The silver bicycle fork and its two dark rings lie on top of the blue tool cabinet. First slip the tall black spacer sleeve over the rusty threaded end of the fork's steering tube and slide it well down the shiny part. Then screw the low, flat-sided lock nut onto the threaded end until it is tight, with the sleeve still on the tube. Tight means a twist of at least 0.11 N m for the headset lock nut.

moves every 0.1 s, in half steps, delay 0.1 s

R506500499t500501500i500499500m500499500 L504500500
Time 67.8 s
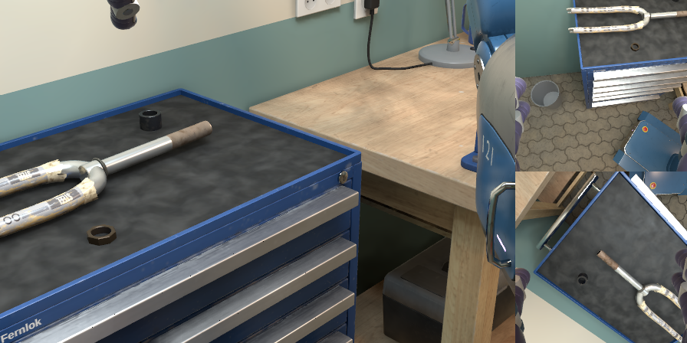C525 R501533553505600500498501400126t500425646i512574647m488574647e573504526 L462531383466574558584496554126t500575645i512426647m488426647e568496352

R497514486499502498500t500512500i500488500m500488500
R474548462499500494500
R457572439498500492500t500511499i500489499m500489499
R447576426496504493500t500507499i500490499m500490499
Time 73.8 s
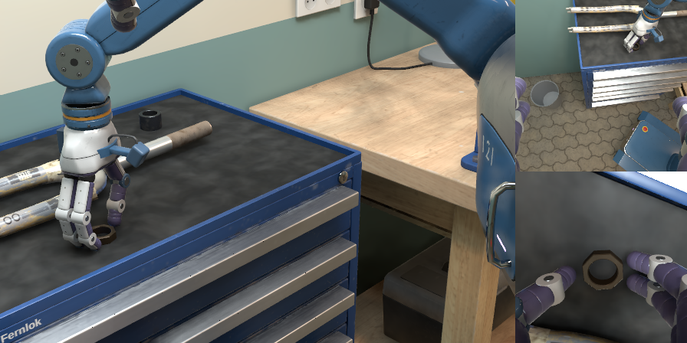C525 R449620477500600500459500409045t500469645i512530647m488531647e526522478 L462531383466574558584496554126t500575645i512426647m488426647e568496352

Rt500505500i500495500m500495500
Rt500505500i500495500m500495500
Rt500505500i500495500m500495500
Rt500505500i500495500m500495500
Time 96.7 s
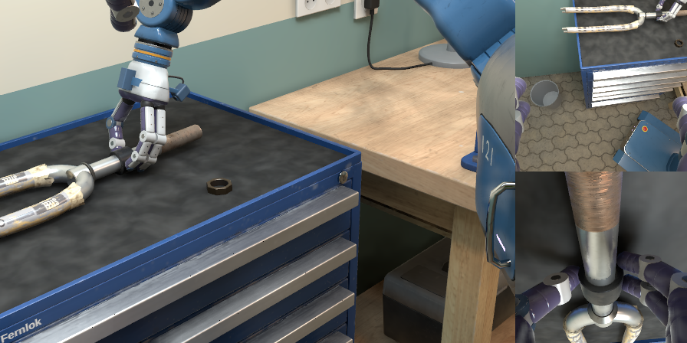C525 R450618528472591468570496428031t500475645i512522647m488524646e541527532 L462531383466574558584496554126t500575645i512426647m488426647e568496353

R480500477
R491500484502502503500
R500498496
R505496502
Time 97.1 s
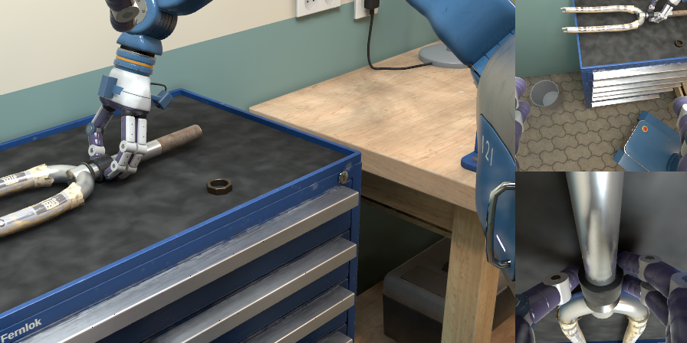C525 R444619522470591471570500428031t500475645i512522647m488524646e536526525 L462531383466574558584496554126t500575645i512426647m488426647e568496353

hold
hold
Rt500512496i500491497m500489497
Rt500504499i500497499m500496499
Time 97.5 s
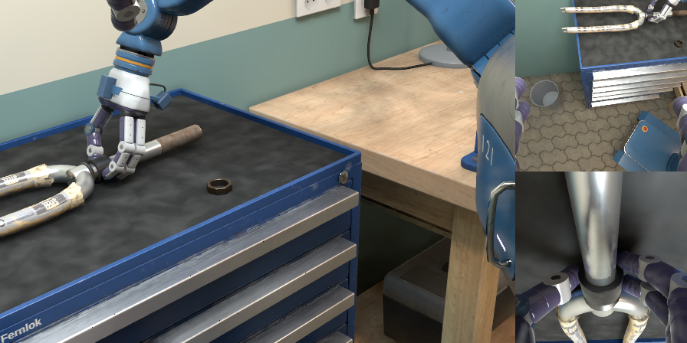C525 R443619522469591471570501428031t500475645i512522647m488524646e536526525 L462531383466574558584496554126t500575645i512426647m488426647e568496353

Rt500499500i500501500m500501500
Rt500497500i500503500m500503500
Rt500495500i500505500m500505500
Rt500494500i500509500m500507500
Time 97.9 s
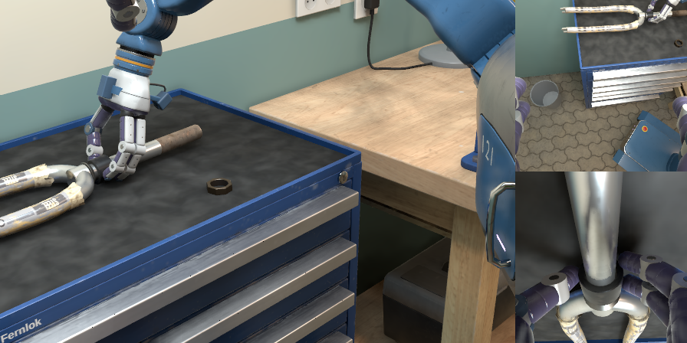C525 R443619522469591471570501428035t500472646i512524647m488526646e536526525 L462531383466574558584496554126t500575645i512426647m488426647e568496353

Rt500496500i500507500m500504500
Rt500499500i500504500
hold
hold
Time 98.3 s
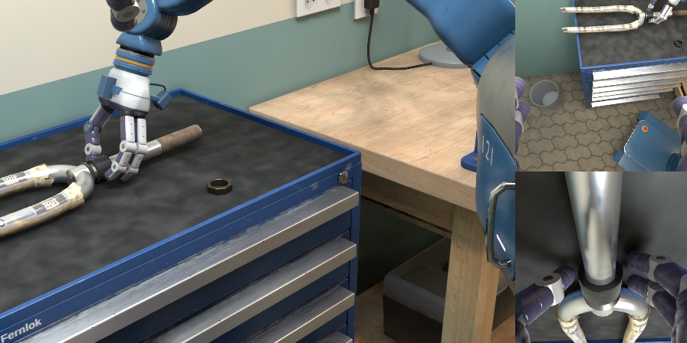C525 R443619522469591471570501428047t500468645i512531647m488531646e536526525 L462531383466574558584496554126t500575645i512426647m488426647e568496353

R510478506502500499500t500499500m500501500
R516460512504500495500
R534452527510500485500
R552452544520498475500
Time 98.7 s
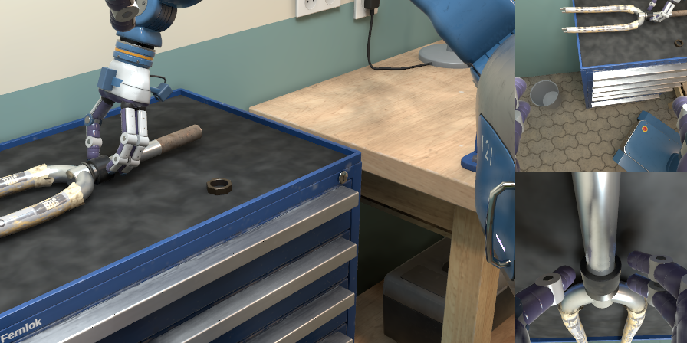C525 R444615523471591472570501429047t500467645i512531647m488532646e538524525 L462531383466574558584496554126t500575645i512426647m488426647e568496353

R572460563534498463500
R582474573546500451500
R579486571553502447500
R572494563555504446500
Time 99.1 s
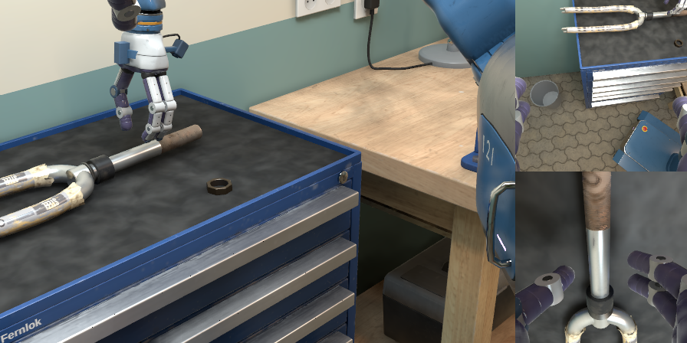C525 R458607535495600493571499430048t500467645i512531647m488532646e540520524 L462531383466574558584496554126t500575645i512426647m488426647e568496353

R555498545544504459500
R536500528529504474500
R522500515517502486500
hold
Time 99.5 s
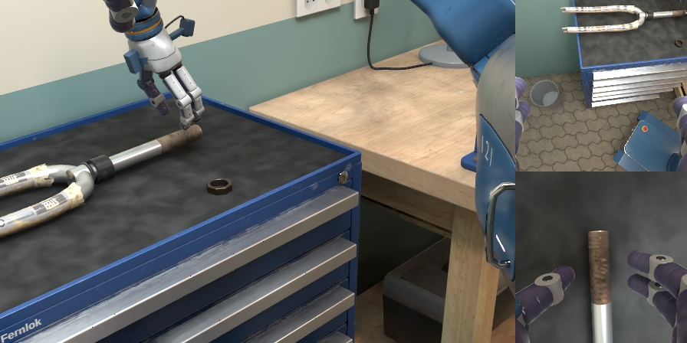C525 R469607546524594523569500428048t500467645i512531647m488532646e535522518 L461531383466574558584496554126t500575645i512426647m488426647e568496353

R508498502
hold
hold
hold
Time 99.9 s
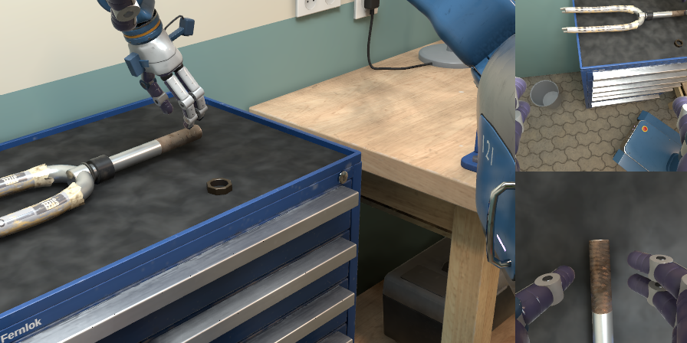C525 R470607546526593526569500428048t500467645i512531647m488532646e534522517 L462531383466574558584496554126t500575645i512426647m488426647e568496353

R508500502
hold
hold
hold
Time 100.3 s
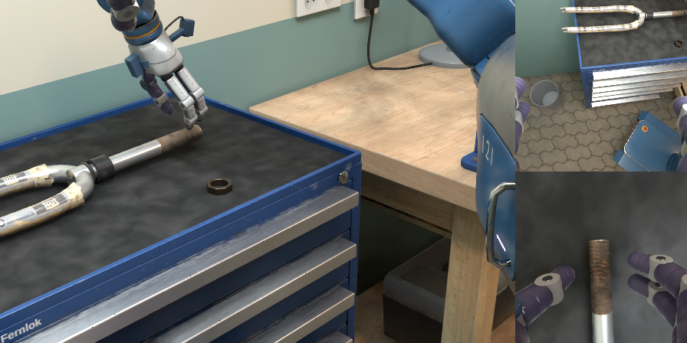C525 R470607547526593526569500428048t500467645i512531647m488532646e534522517 L462531383466574558584496554126t500575645i512426647m488426647e568496353

R507512501t500501500m500499500
R505524502500502500500
R505530502
R505530502
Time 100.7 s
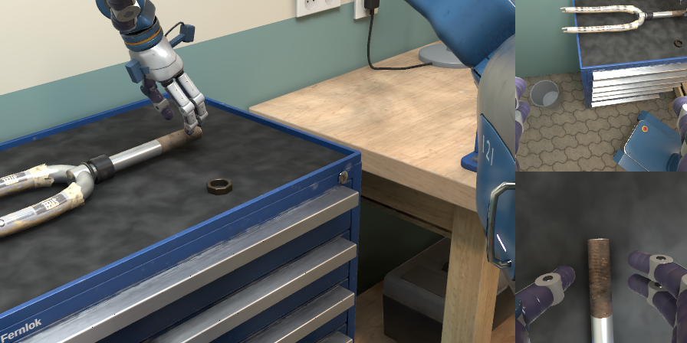C525 R470610546527593526569500428047t500468645i512531647m488532646e533524517 L462531383466574558584496554126t500575645i512426647m488426647e568496353

R507530501
R507524501
R508516502
R508510502
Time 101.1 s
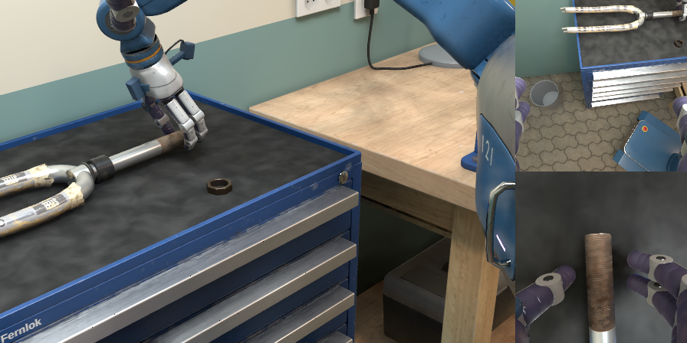C525 R470617546527593526569500428046t500468645i512531647m488531646e531526517 L462531383466574558584496554126t500575645i512426647m488426647e568496353

hold
hold
Rt500506500i500493499m500494500
Rt500512500i500487499m500488500
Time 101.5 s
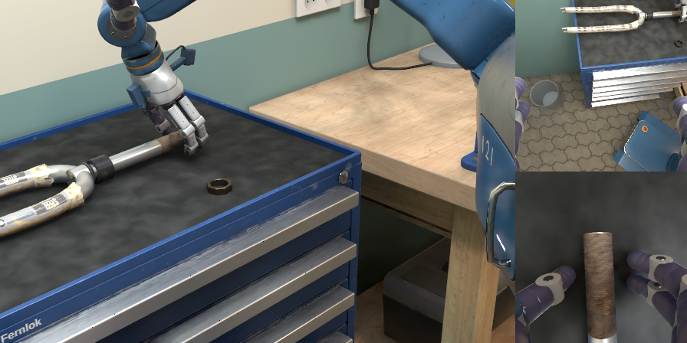C525 R470618546527593526569500428046t500468645i512531647m488531646e531527517 L462531383466574558584496554126t500575645i512426647m488426647e568496353

Rt500512500i500487500m500488500
Rt500502500i500499500m500499500
Rt500509497i500493498m500493498
Rt500521492i500485495m500484495
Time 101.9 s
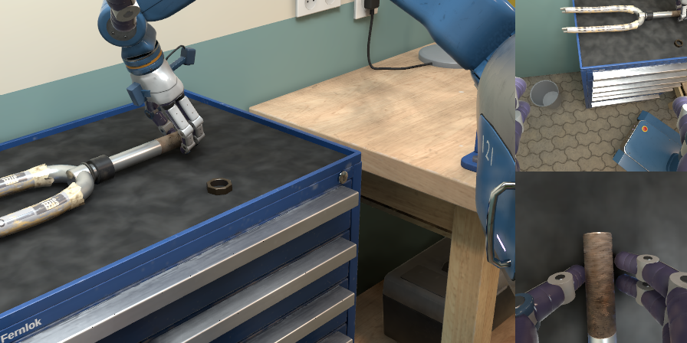C525 R470618546527593526569500428025t500478646i512520647m488521647e531527517 L462531383466574558584496554126t500575645i512426647m488426647e568496353

Rt500531484i500475490m500475490
Rt500529484i500475489m500478491
Rt500529484i500475489
R507494501500500500500t500527486i500475490m500480492
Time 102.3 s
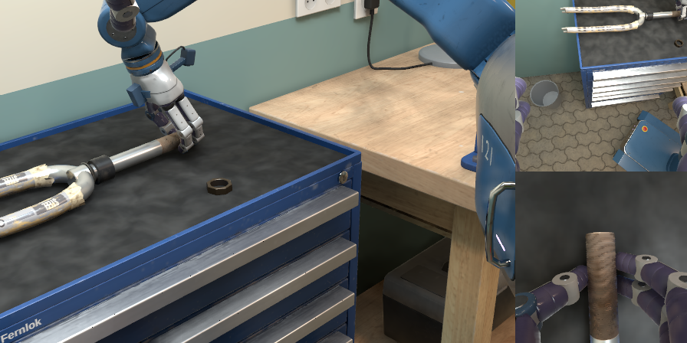C525 R470619547527593525569500427016t500484644i512518646m488516645e530527518 L462531383466574558584496554126t500575645i512426647m488426647e568496353

Rt500526486i500476490m500481492
Rt500525487
Ri500477491m500482493
Rt500524488
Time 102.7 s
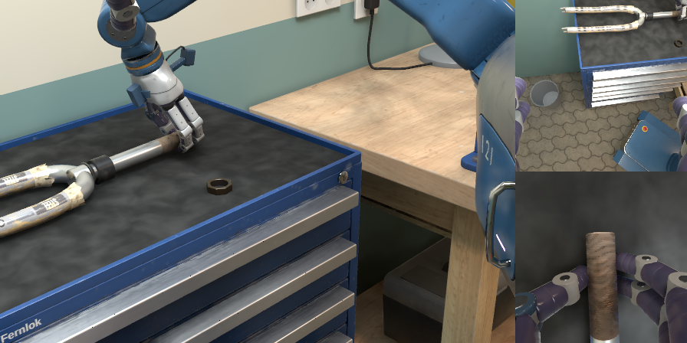C525 R470619547527593525569500428016t500484644i512518646m488515645e530527518 L462531383466574558584496554126t500575645i512426647m488426647e568496353

Ri500478491m500483493
R507492501
R506490499t500523489m500484493
hold
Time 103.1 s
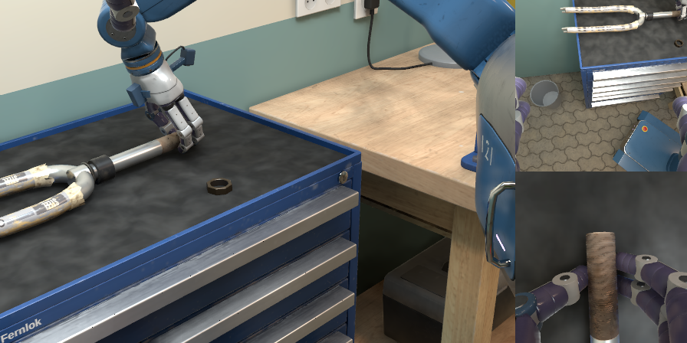C525 R470619547527593525569500428016t500484644i512518646m488515645e530527518 L462531383466574558584496554126t500575645i512426647m488426647e568496353

Rt500522490i500479492
hold
hold
R509488500502502499500t500522490i500480493m500485494
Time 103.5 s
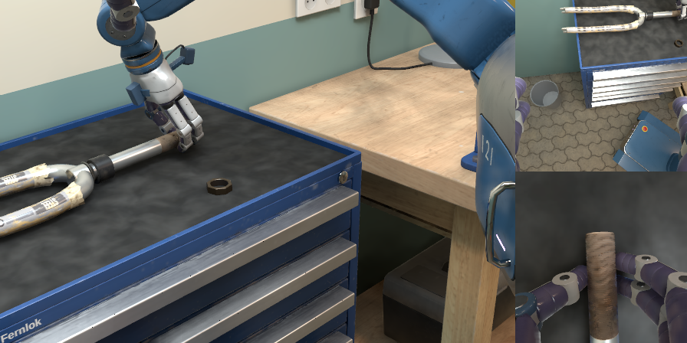C525 R470618546527593525569500428016t500483644i512518646m488515645e530527517 L462531383466574558584496554126t500575645i512426647m488426647e568496353

R511480496503502498500
R520478487503504498500t500521491i500481493m500486494
R527480475503506498500t500520491i500482493
R538482465502510499500t500519491m500487494
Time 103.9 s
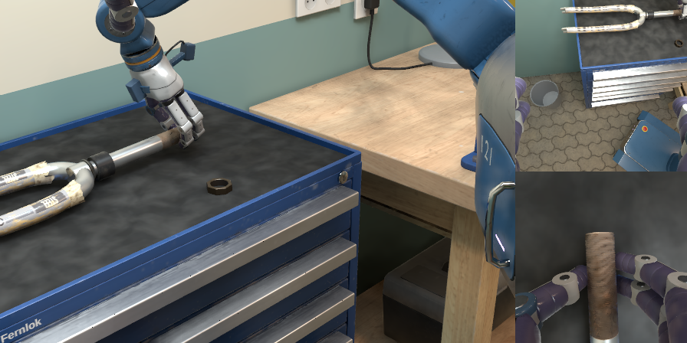C525 R471616545528592526568500426016t500483644i512518646m488515646e531525516 L461531383466574558584496554126t500575645i512426647m488426647e568496353

R545488457500514500500t500518492i500483494m500488495
R548494450500516500500i500484494
R549494448500518500500
R547494444499518498500t500517492m500489495
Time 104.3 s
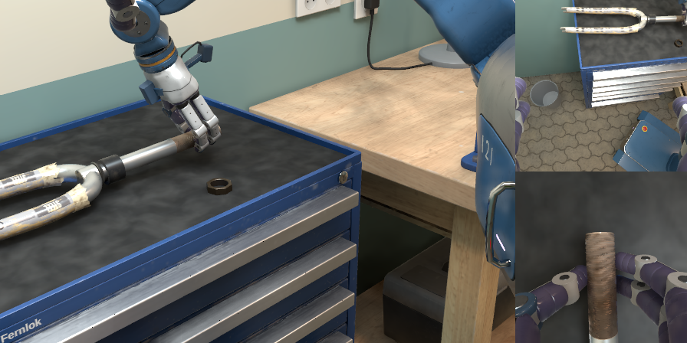C525 R479614535531592525561501421017t500483644i512518646m488515646e536519514 L462531383466574558584496554126t500575645i512426647m488426647e568496353

R546496442499516498500
R546496442500516500500
R543494442498518501500
R538496442498516501500
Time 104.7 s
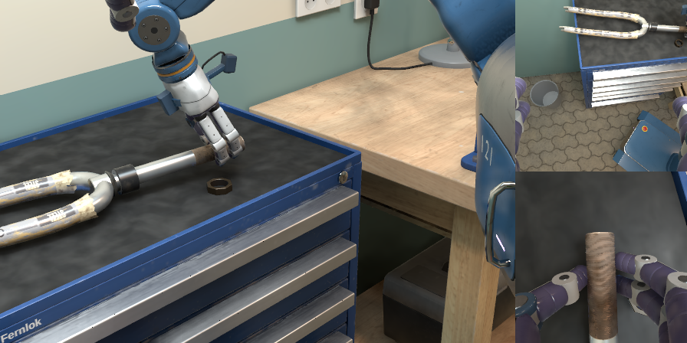C525 R488614523534592521550501414017t500483644i512518646m488516645e540513508 L462531383466574558584496554126t500575645i512426647m488426647e568496353

R537496440499516498500t500518492i500483494m500487495
R535496437497516499500
R535496435498516501500
R531496437498516501500
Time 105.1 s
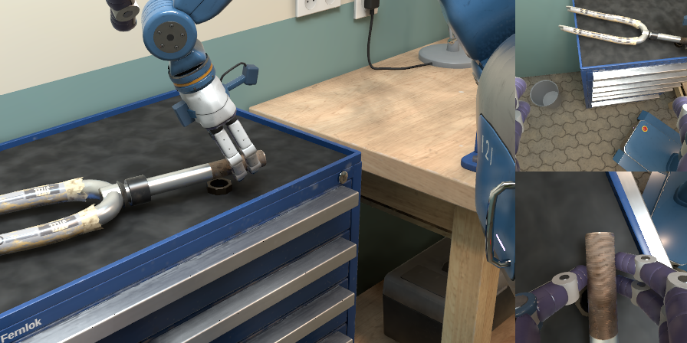C525 R495614509536592516539501408017t500483644i512518646m488516645e542508500 L462531383466574558584496554126t500575645i512426647m488426647e568496353

R530496435497516499500
R527496437498516501500
R522498442498514501500
R518504451497512502500
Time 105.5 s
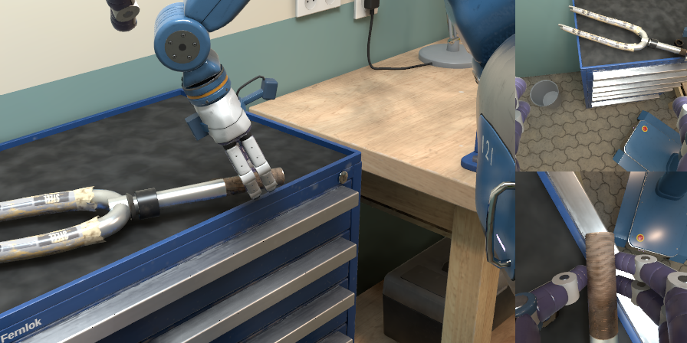C525 R501615495537592512527501404017t500483644i512518646m488516645e544505487 L462531383466574558584496554126t500575645i512426647m488426647e568496353

R514508464497508502500
R510508481497504504500
R505510493
R503506498497500504500
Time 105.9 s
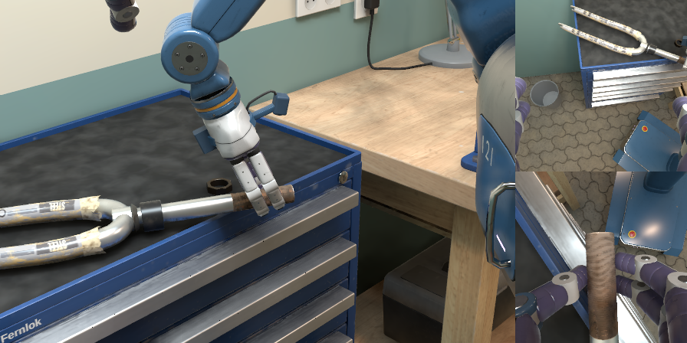C525 R503617487537593509521501402017t500483644i512518646m488516645e545505479 L462531383466574558584496554126t500575645i512426647m488426647e568496353

R503502498
R503500498t500517493i500484494m500488496
hold
hold
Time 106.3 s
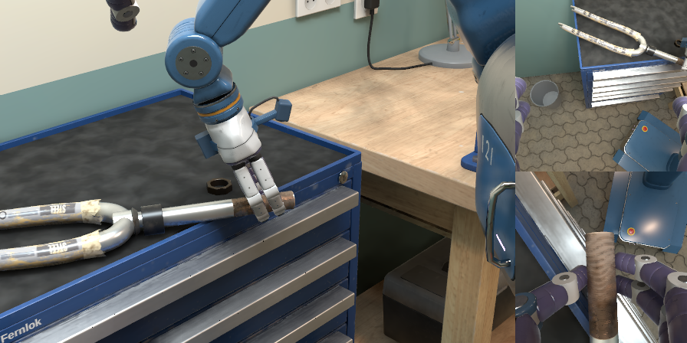C525 R504618487536593508521500402017t500483644i512518646m488515645e544505479 L462531383466574558584496554126t500575645i512426647m488426647e568496353

hold
Rt500509497i500492498m500494498
Rt500500499i500499500m500499500
Rt500498500i500502500m500502500
